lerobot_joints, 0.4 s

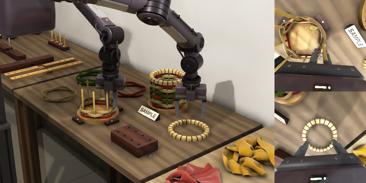R joints 73 38 -114 58 -54 6 70, 540 -340 70, 0 0 -100, 71 -71 0, 84. L joints 71 -5 -118 74 -59 -11 32, 371 -66 64, 0 0 -100, 67 -74 0, 18. Torso joints 900. Base. Camera -565 -1444 821, 56 73 -39, 79 -61 -1
{"right_j1.pos": 73.4, "right_j2.pos": 37.6, "right_j3.pos": -114.2, "right_j4.pos": 57.6, "right_j5.pos": -53.6, "right_j6.pos": 5.6, "right_j7.pos": 69.9, "right_grip.pos": 76, "left_j1.pos": 70.9, "left_j2.pos": -5.0, "left_j3.pos": -118.4, "left_j4.pos": 73.7, "left_j5.pos": -59.3, "left_j6.pos": -11.4, "left_j7.pos": 32.3, "left_grip.pos": 16, "t1.pos": 899.6, "forward.pos": 0.0, "left.pos": 0.0, "turn_left.pos": 0.0}

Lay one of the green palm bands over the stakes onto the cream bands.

{"right_j1.pos": 73.4, "right_j2.pos": 37.6, "right_j3.pos": -114.2, "right_j4.pos": 57.6, "right_j5.pos": -53.6, "right_j6.pos": 5.6, "right_j7.pos": 70.0, "right_grip.pos": 76, "left_j1.pos": 75.5, "left_j2.pos": -2.6, "left_j3.pos": -114.2, "left_j4.pos": 81.0, "left_j5.pos": -64.5, "left_j6.pos": -11.0, "left_j7.pos": 36.1, "left_grip.pos": 16, "t1.pos": 899.7, "forward.pos": 0.0, "left.pos": 0.0, "turn_left.pos": 0.0}
